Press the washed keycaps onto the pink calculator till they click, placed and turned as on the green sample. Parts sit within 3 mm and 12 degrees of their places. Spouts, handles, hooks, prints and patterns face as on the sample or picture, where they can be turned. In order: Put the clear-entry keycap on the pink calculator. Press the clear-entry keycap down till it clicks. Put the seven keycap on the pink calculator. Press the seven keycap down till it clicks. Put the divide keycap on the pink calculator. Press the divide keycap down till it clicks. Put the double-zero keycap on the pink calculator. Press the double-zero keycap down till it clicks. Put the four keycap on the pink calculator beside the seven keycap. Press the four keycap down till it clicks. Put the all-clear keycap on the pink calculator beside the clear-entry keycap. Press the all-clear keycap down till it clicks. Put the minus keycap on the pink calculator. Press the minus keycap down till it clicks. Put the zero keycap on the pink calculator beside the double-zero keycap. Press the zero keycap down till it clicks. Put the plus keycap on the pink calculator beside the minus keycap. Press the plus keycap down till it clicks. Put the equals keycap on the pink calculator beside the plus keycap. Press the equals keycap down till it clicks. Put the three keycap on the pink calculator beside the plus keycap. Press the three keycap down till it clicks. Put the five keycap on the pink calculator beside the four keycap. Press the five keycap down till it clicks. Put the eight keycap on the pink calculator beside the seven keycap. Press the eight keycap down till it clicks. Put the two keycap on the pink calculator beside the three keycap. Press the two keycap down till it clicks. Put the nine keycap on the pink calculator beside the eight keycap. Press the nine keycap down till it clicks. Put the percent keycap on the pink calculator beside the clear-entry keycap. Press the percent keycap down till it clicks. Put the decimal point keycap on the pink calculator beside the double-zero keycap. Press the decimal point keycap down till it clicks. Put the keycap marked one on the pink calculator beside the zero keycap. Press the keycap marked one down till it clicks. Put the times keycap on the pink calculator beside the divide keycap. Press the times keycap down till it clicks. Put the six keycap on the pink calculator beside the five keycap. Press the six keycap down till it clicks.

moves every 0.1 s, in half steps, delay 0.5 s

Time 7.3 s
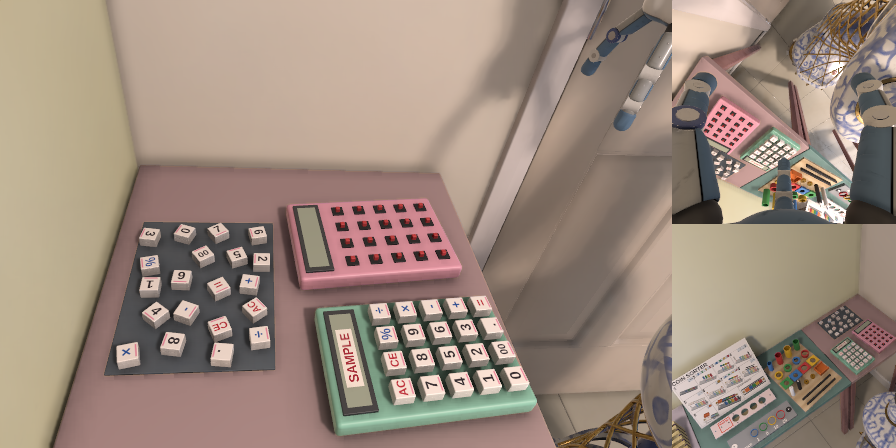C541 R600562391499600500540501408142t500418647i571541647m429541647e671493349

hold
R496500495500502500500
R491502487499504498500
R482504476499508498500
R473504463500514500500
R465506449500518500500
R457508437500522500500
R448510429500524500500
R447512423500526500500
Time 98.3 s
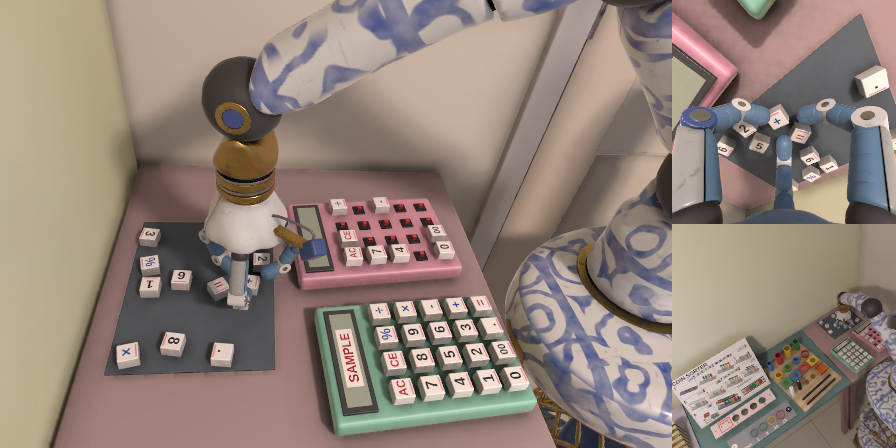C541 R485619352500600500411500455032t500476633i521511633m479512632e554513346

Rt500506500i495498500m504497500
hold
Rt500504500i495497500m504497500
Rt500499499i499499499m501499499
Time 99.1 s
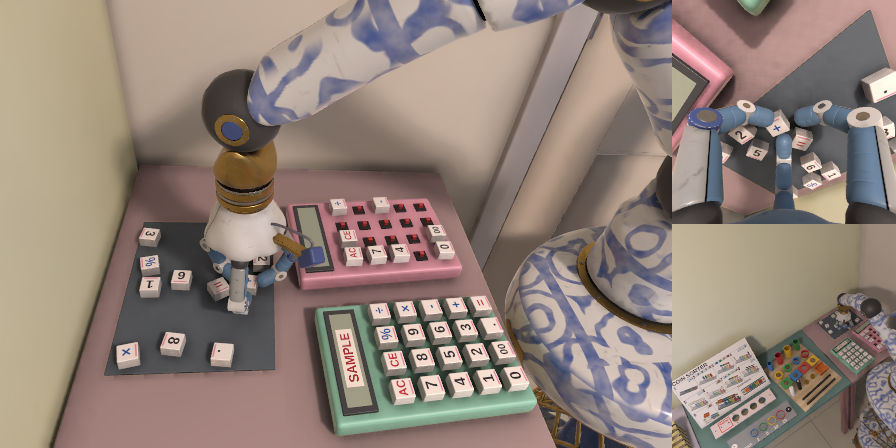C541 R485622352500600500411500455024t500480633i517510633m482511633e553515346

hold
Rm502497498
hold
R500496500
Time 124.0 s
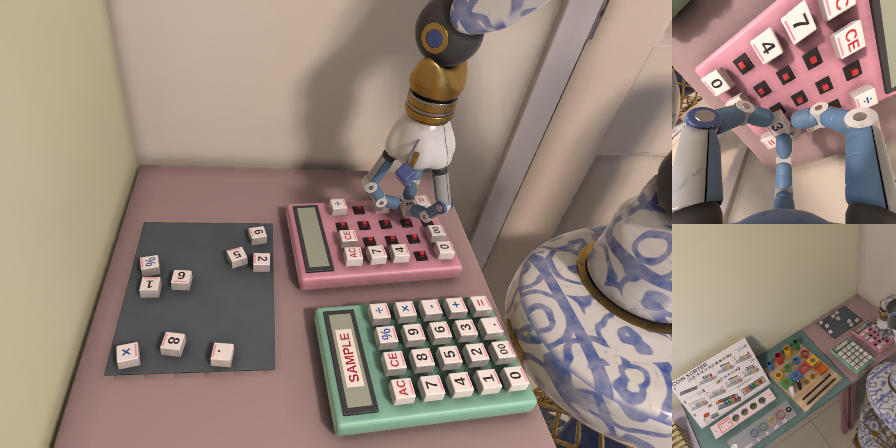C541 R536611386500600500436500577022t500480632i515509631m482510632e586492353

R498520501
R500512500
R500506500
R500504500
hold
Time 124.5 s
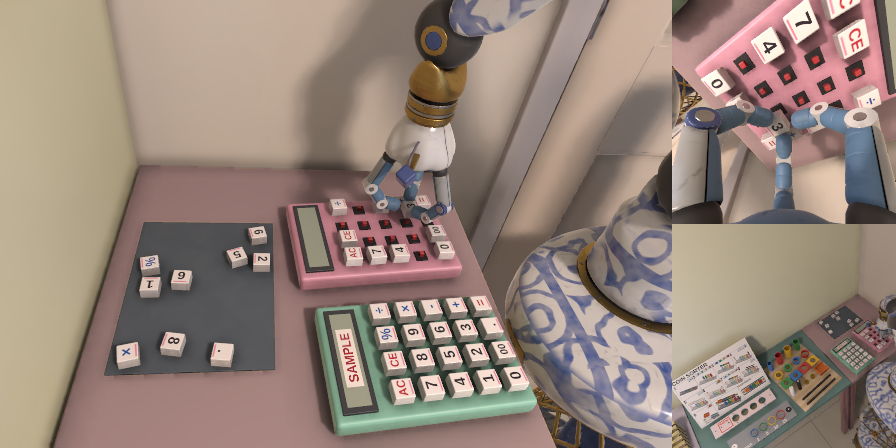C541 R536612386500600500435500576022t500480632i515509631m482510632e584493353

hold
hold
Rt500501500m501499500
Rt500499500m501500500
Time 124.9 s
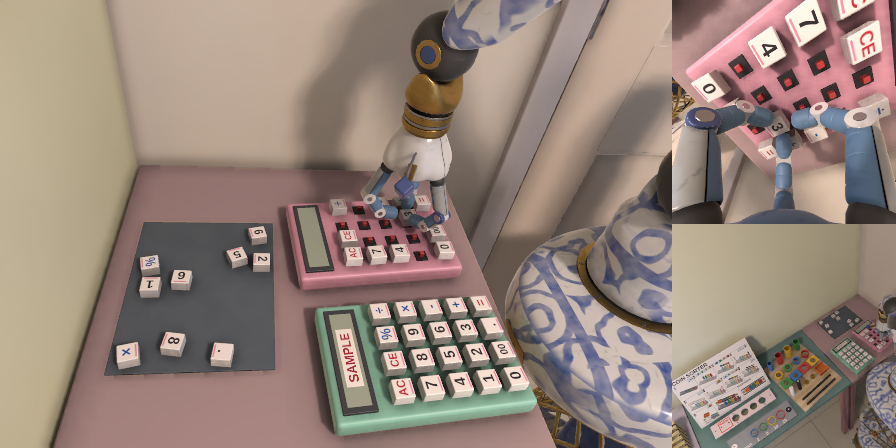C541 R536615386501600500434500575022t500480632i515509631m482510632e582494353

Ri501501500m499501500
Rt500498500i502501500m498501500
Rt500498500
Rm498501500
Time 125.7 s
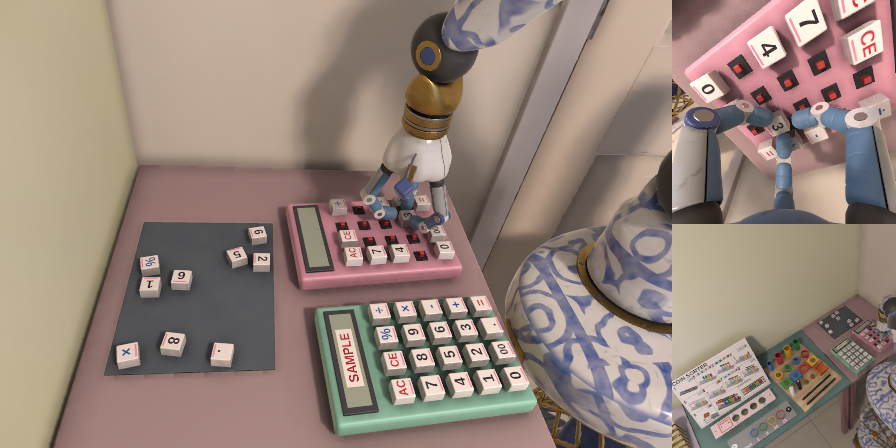C541 R536615386500600500434500575024t500478632i516509631m482510632e581494353

R515500504t500505500i497498501m509495500
Rt500504500i496498500m505498500
Rt500499500i499500500m501500500
Rt500503499i496498498m503499498
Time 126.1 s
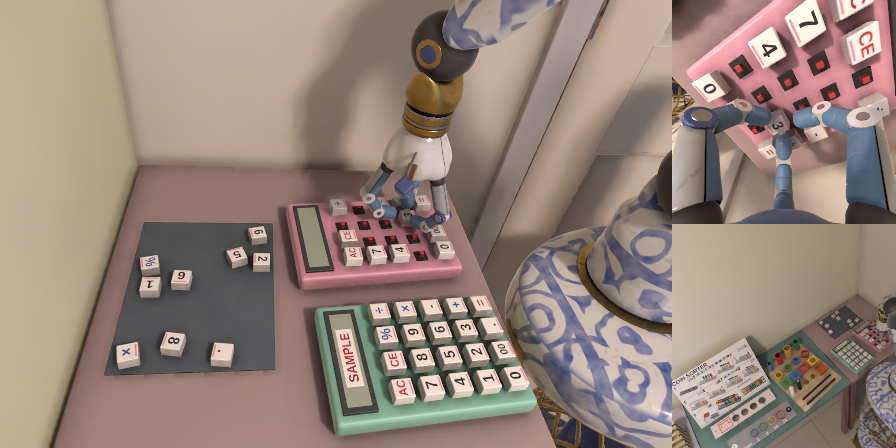C541 R536614386500600500434500575027t500477632i517510631m480511632e582493353

Rt500503500i496498500m504497500
Rt500504500
Rt500504501i497498501m503498501
Rt500504500i496498500m504498500
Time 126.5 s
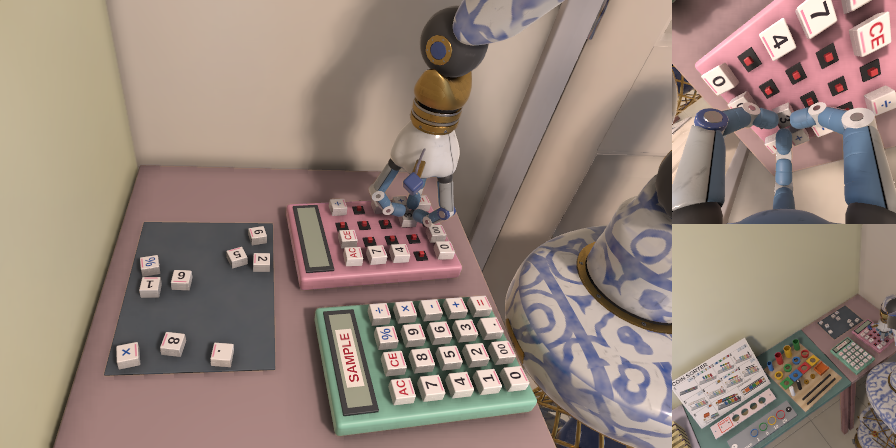C541 R539614386500600500434500575013t500485633i513507632m488507632e585493354

Rt500505500i496498500m504498500
Rt500505500i496497500
R500502500t500502499i498499498m502499498
R501506502t500503498i496497497m505497497
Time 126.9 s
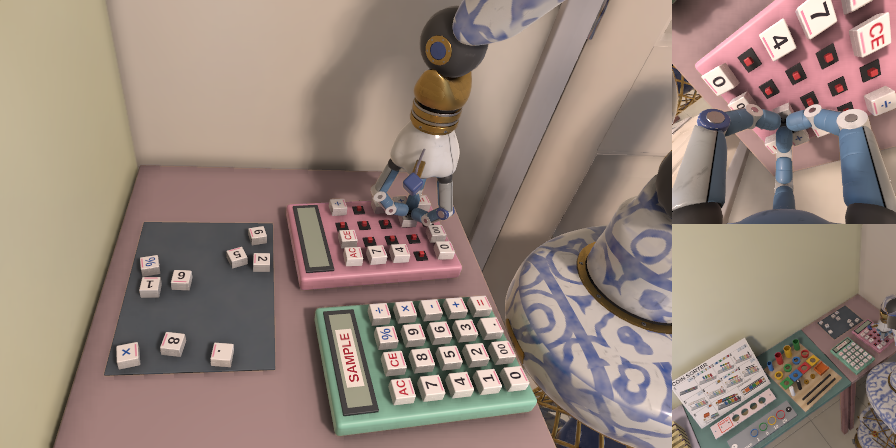C541 R539614386500600500434500575006t500488632i510506632m491505632e585493354

R501508502t500503497
R500508500i495497497m505497497
R500510500t500506497i492496495m508495495
R500514500500500500500t500508495i489494492m511493492
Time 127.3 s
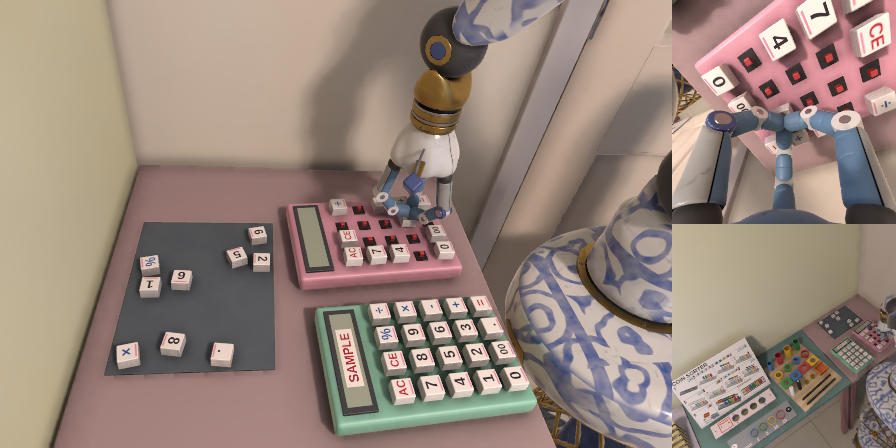C541 R539614386500600500434500575000t500492634i507504634m493504634e584493354

hold
R500512500
hold
hold
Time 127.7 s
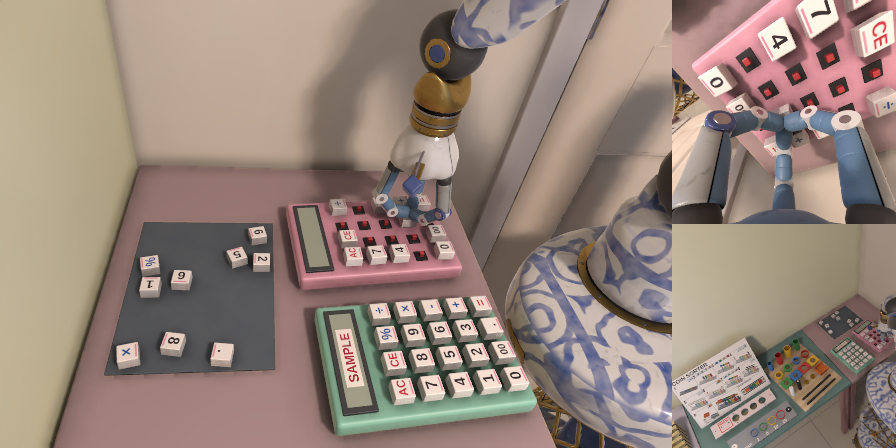C541 R538615386500600500434500575000t500492633i507504633m494504633e584493354

R492492496
R477476492i491495494m510494493
R449476485500494500500t500502497i496498496m504498496
R422488475500490500500t500491500i507504499m493504499
R405498468500488500500t500485500i514508500m486508500
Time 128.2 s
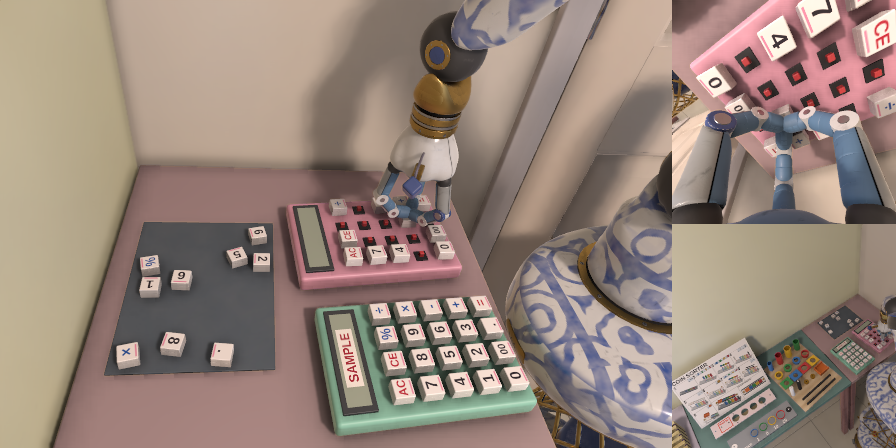C541 R539615387500600500434500575000t500493632i506503632m494503632e583493354

R401500465500488500500t500485502i514508501m486508501e439536470
R401500468498488501500t500491500m490506501e440538472
R399500467500488503500i504503501
R399500467500488503500
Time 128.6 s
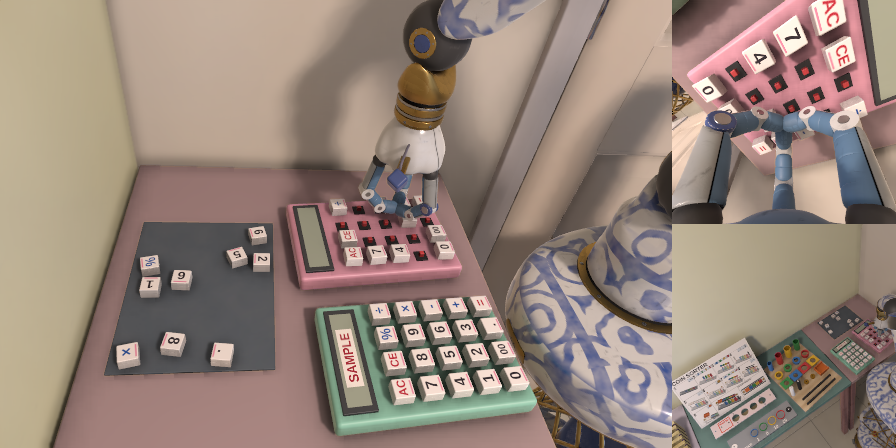C541 R531611384500600500432500573000t500492633i506503632m494503632e583493352

R401500468500486503500
R402502470500486503500
R407506471500488503500
R426518477500488503500
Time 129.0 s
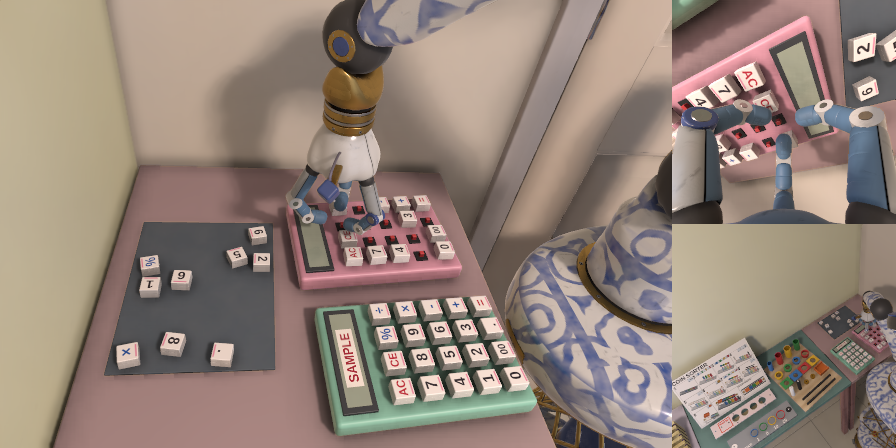C541 R509612376501600500425501566029t500477633i520511632m481511633e569501346

R447528484498488501500
R470528492500492503500
R490524497501494502500
R500514500
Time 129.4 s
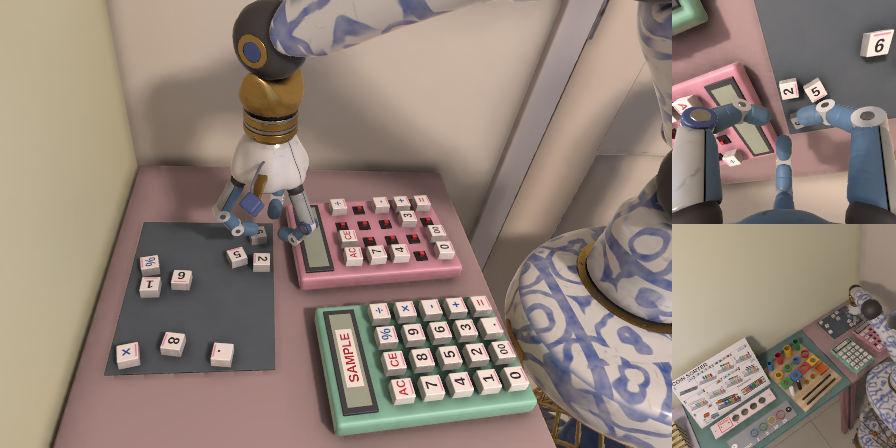C541 R488612369501600500419501559031t500476632i520512633m479512633e557511343

hold
hold
hold
R500506500
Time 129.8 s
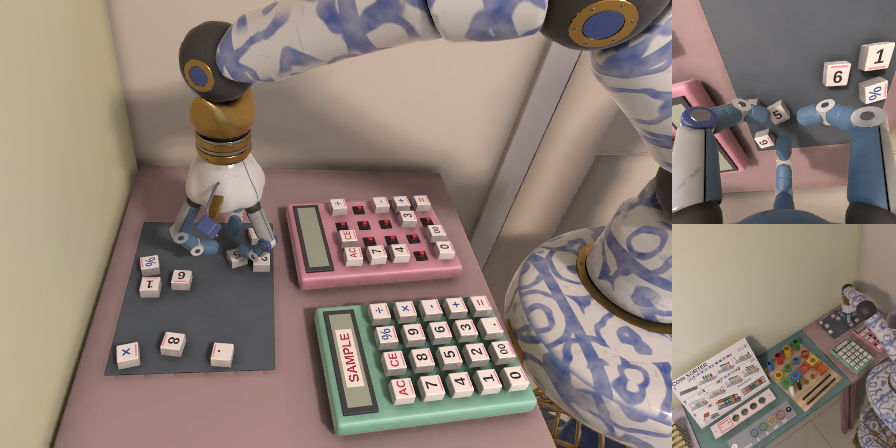C541 R478618365500600500415500553031t500476632i520512633m479512633e548521343

R498512501
R500514500
R500510500
R500506500
R500504500
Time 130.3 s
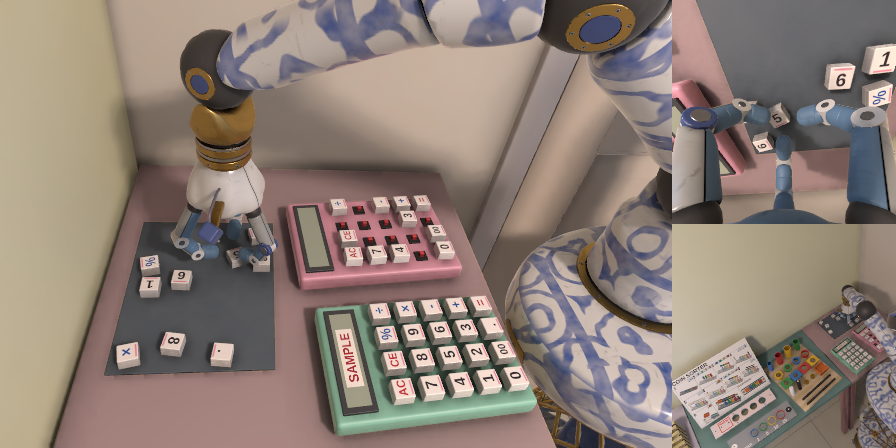C541 R478619365500600500414500552031t500476632i520512633m479512633e548521343

hold
hold
Rt500504500i498499500m502499500
Rt500506500i496497500m504498500
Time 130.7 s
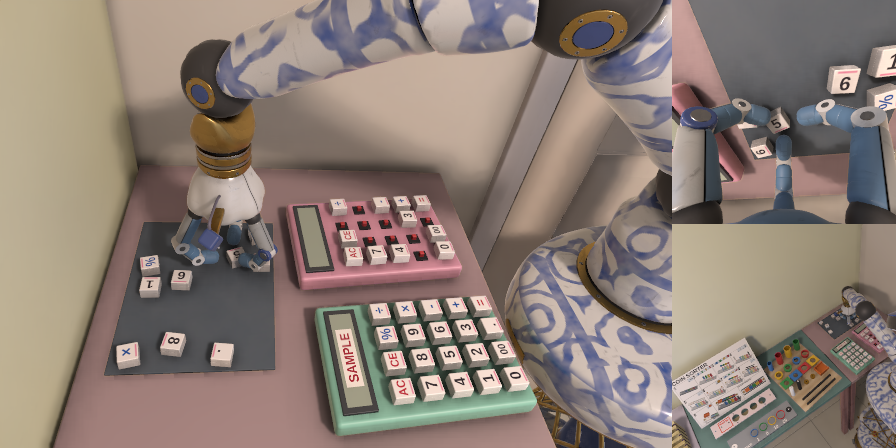C541 R478622365500600500415500552031t500476632i520512633m479512633e547522343

Ri496497500m504498500
Rt500504500i495497500m504498500
Rt500500499i499500499m502498499
Ri499500499m502498498
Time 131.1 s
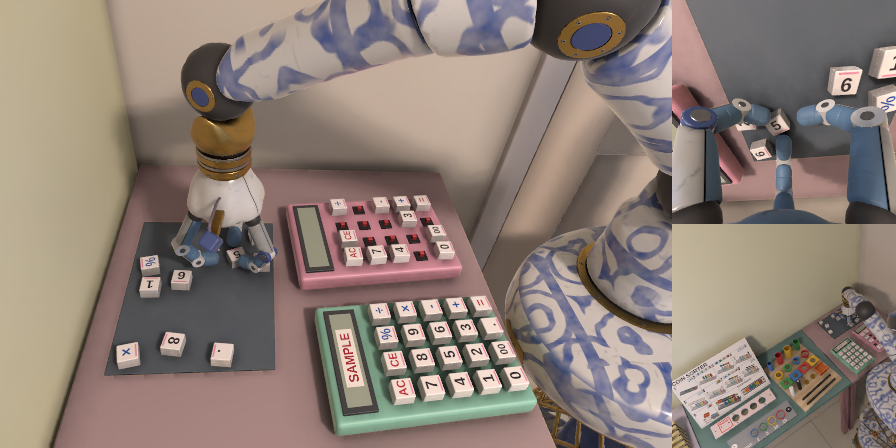C541 R478622365500600500415500552031t500476632i520512633m479512633e547523343

hold
Rt500503499i498499499m503497498
hold
hold
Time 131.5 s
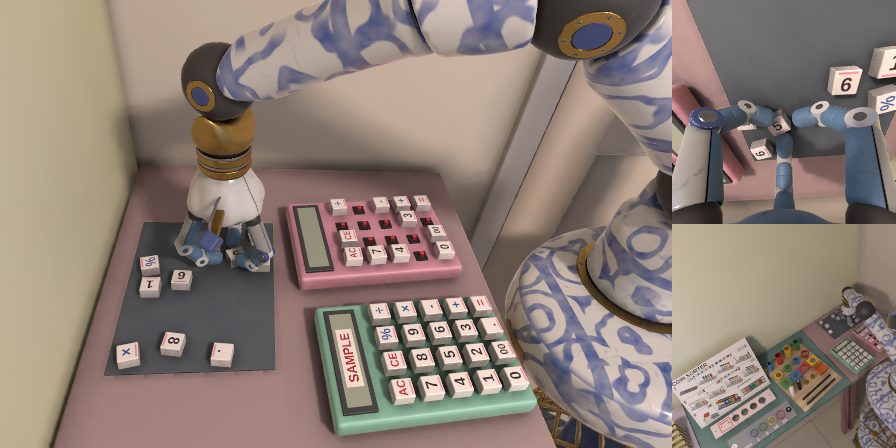C541 R478622365500600500415500552022t500481633i515509633m482511633e547523343

hold
R500496500
R500490500
R500476500
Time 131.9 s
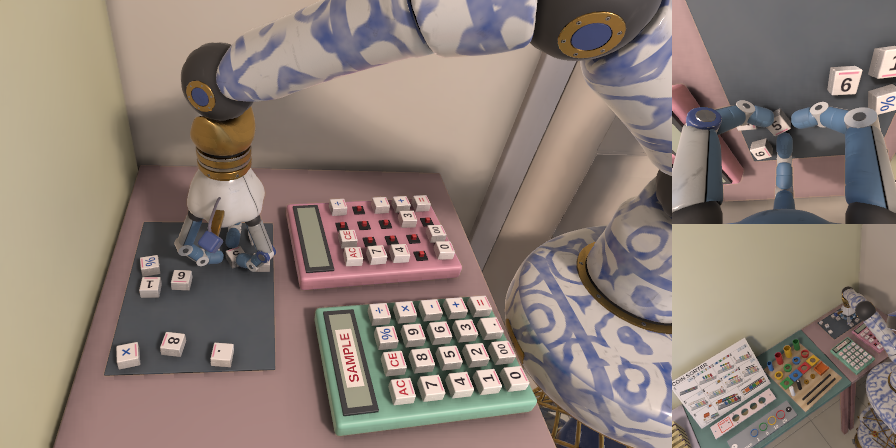C541 R478622365500600500415500552022t500480633i515508632m483511633e547523343

R501464502500504500500
R514452502500518500500
R529448506500536500500e529468486
R551462513500556500500e539464482
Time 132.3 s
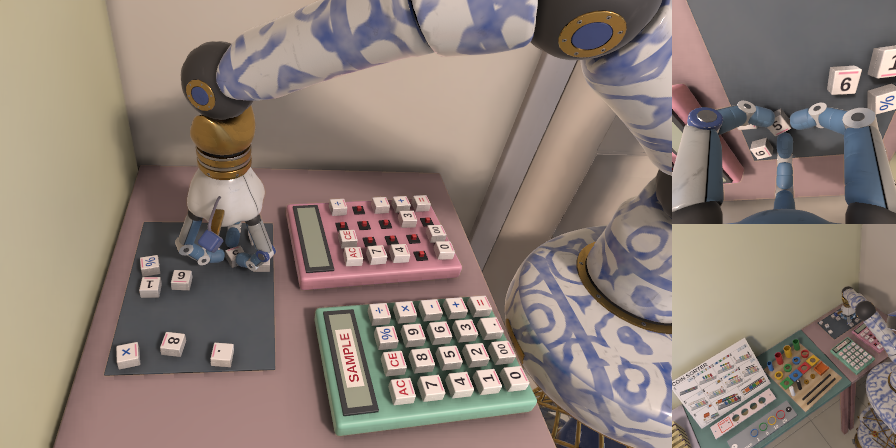C541 R478622365500600500415500552021t500481633i514508631m483511633e547522343

R571482516500572500500e545462480
R580492519500578500500
R583496519500578500500
R583500519500578497500
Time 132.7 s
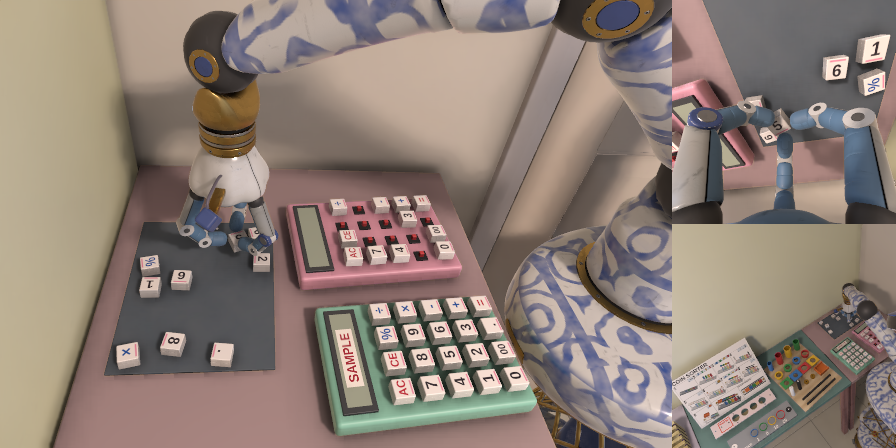C541 R480613366500600500420500560021t500481633i514508631m483511633e550519343

R580500519500578497500
R580500519500578497500
R581500520500578497500e539480482
R580500519502578499500
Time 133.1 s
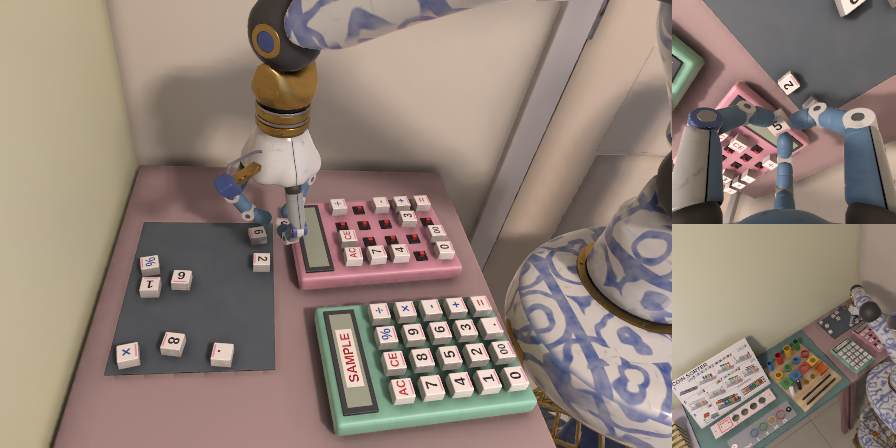C541 R495609370499600500462500593021t500481633i514508631m483511633e560510339

R576502517502576499500
R564502513500566497500
R550504511500554497500
R533508508502534499500
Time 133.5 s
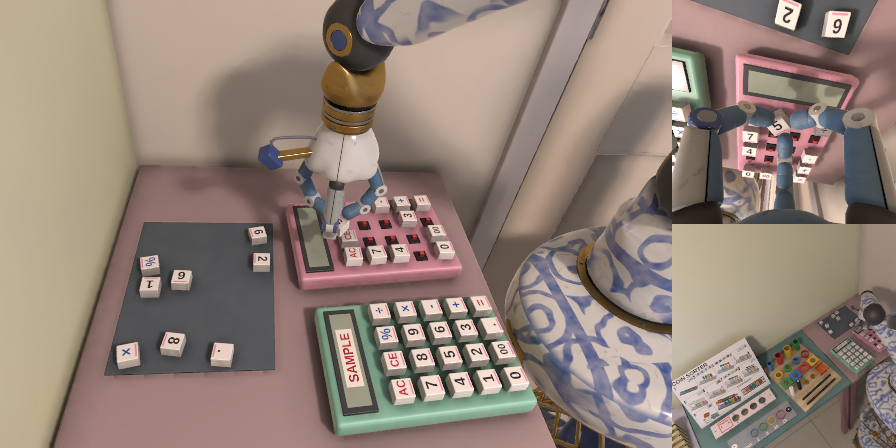C541 R513609374499600500521501598021t500481633i514508631m483511633e570504337

R519508506502518499500
R508504504
R503502500
hold
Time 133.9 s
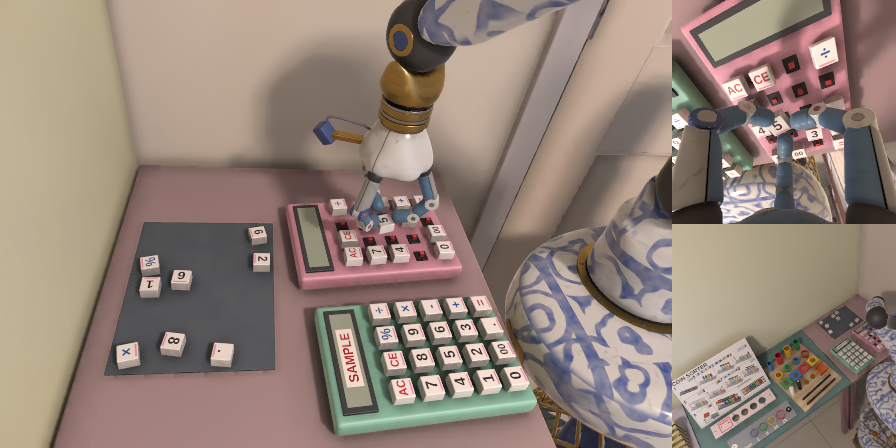C541 R528609378499600500568501573021t500481633i514508631m483511633e578500334

hold
R499510498500502500500
R499520498500506500500
R500518500
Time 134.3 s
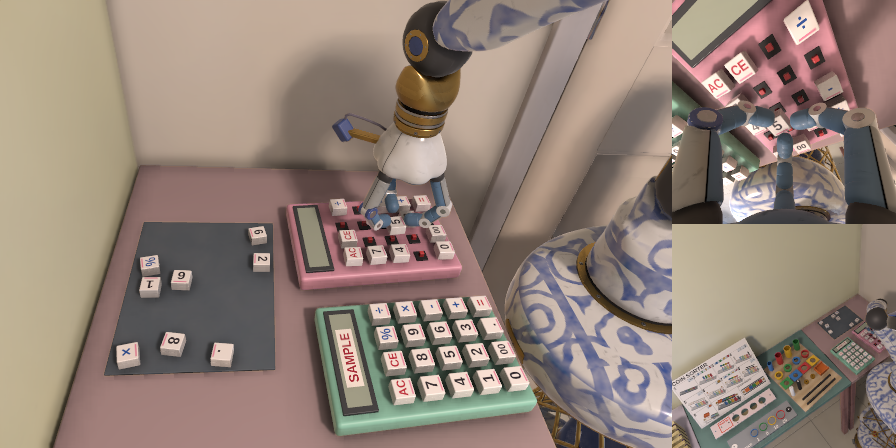C541 R532611379500600500577500564021t500481633i514508631m483511633e579500333

R500510500
R500506500
R500504500
R500502500
hold
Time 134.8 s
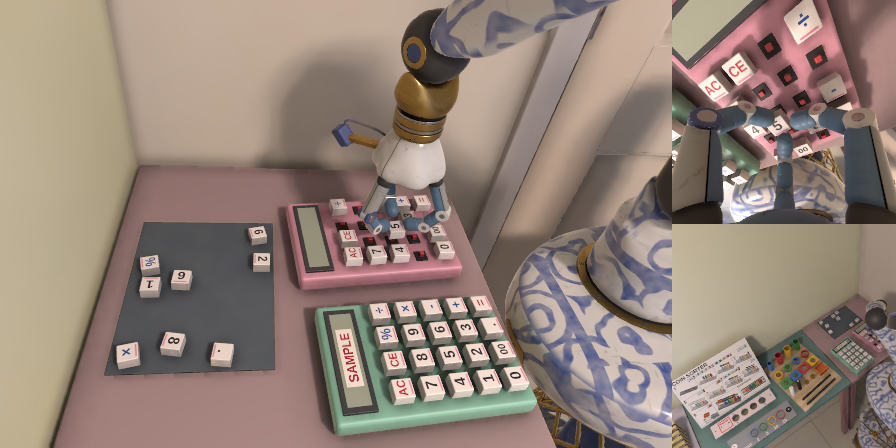C541 R532613379500600500578500562021t500481633i514508631m483511633e577501333

hold
Rt500501499m501498499
Rt500499500m501500500
Ri501501500m499501500
